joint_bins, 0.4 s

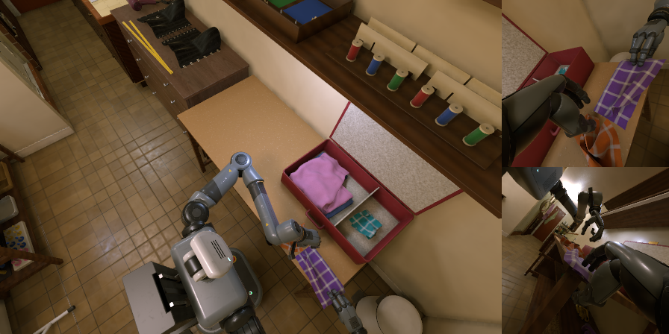R joints 2 53 -7 68 -43 94 72, 444 -331 -11, 9 71 -70, 7 70 71, 56, tips 17 11 124, 27 83 125, 6 83 124, -13 40 66. L joints 77 43 -72 130 51 -79 77, 449 -86 114, -2 0 -100, -88 48 2, 34, tips 17 -21 123, 26 -72 125, 6 -72 125, -13 -40 66. Torso joints 519. Base. Camera 132 -132 1218, 24 40 -88, 86 -51 0

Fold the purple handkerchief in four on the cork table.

138 126 123 119 127 129 127 148 128 128 128 128 128 128 128 128 128 128 128 128 128 128 128 128 128 128 128 91 128 128 128 128 128 128 128 128 128 128 128 128 128 128 128 128
